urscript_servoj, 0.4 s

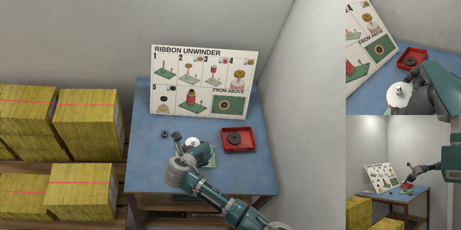R joints 55 66 -72 120 16 -84 149, 563 -297 923, 65 16 -74, 25 -97 1, 29, tips 14 15 124, 15 73 125, 6 45 63, -10 43 56, -22 42 51. Torso joints 682. Base. Camera 87 -192 1821, 56 -2 -83, 1 -100 4
servoj([0.9568, 1.1543, -1.2639, 2.0975, 0.2792, -1.4689, 2.6026])
rq_move(177)
set_thumb([0.014, 0.015, 0.124])
set_index([0.015, 0.073, 0.125])
set_middle([0.006, 0.045, 0.063])
set_ring([-0.010, 0.043, 0.056])
set_little([-0.022, 0.042, 0.051])
set_torso([0.682])
set_base([0.000, 0.000, 0.0000])

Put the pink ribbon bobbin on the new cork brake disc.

servoj([0.9499, 1.1504, -1.2667, 2.0898, 0.2721, -1.4631, 2.6071])
rq_move(214)
set_index([0.015, 0.072, 0.125])
set_ring([-0.010, 0.042, 0.056])
set_base([0.000, 0.000, 0.0001])
